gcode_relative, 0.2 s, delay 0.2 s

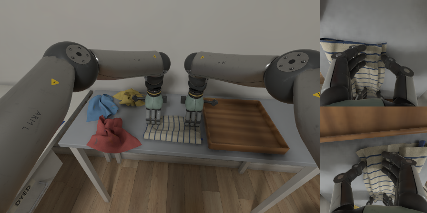R 669 -93 18, -1 0 -100, -100 1 1, 37, tips 0 -28 145, 23 27 146, 0 27 146, -23 26 147. L 665 80 18, -1 1 -100, 100 -2 -1, 36, tips 0 27 145, 23 -26 147, 0 -27 147, -23 -27 146. Base. Camera 139 7 550, 75 7 -65, 9 -100 0

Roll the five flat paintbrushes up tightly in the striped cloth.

T1 G91 G1 X0.0 Y0.0 Z0.0 A0.0 B0.0 C0.0 S33.5
T1 M100 (thumb) 0.0 2.8 -0.6
T1 M100 (index) 0.0 -2.8 -0.2
T1 M100 (middle) 0.0 -3.3 -0.3
T1 M100 (ring) 0.0 -3.5 -0.2
T2 G91 G1 X0.0 Y0.0 Z0.0 A0.0 B0.0 C0.0 S32.8
T2 M100 (thumb) 0.0 -4.9 -0.5
T2 M100 (index) 0.0 3.5 -0.6
T2 M100 (middle) 0.0 3.5 -0.6
T2 M100 (ring) 0.0 2.6 0.0
